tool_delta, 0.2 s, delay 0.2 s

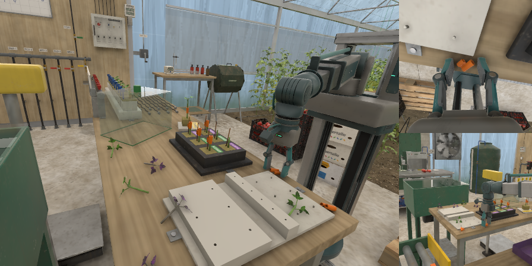R 250 296 535, 0 100 0, -68 0 73, 43. Camera 1174, 2 35 94, 100 -7 0

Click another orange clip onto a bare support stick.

R500500502500500499487
